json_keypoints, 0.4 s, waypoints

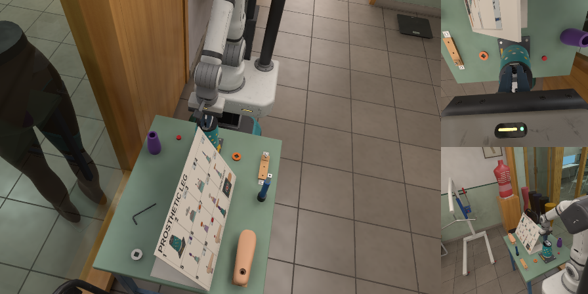R 410 -19 207, 0 0 -100, -2 -100 0, 9. Base. Camera 1109 108 1105, -56 -5 -82, -19 98 6
{"arm": {"points": [409.8, -18.8, 326.6, 409.8, -4.9, 206.5, 409.4, -33.6, 206.7]}, "base": [0.0, 0.0, 0.000]}

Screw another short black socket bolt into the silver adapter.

{"arm": {"points": [409.0, -18.8, 321.8, 408.9, -9.2, 201.7, 408.8, -29.3, 201.8]}}
